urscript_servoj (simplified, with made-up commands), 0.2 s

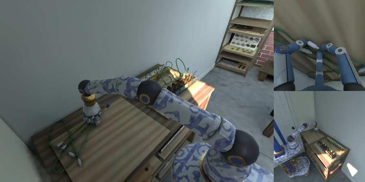R joints -14 65 8 45 -7 67 -95, 685 190 870, 6 2 -100, -42 91 0, 36, tips 0 -47 147, 13 8 147, -13 8 147. Torso joints 521. Base. Camera 106 406 1537, 56 -55 -63, -72 -69 -3
servoj([-0.2423, 1.1305, 0.1371, 0.7769, -0.1290, 1.1751, -1.6631])
rq_move(191)
set_thumb([0.000, -0.047, 0.147])
set_index([0.013, 0.008, 0.147])
set_middle([-0.013, 0.008, 0.147])
set_torso([0.521])
set_base([0.000, 0.000, 0.0000])

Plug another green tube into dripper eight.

servoj([-0.2418, 1.1312, 0.1379, 0.7761, -0.1281, 1.1751, -1.6638])
rq_move(192)
set_thumb([0.000, -0.046, 0.147])
set_index([0.014, 0.008, 0.147])
set_middle([-0.014, 0.008, 0.147])
set_base([0.000, 0.000, 0.0001])
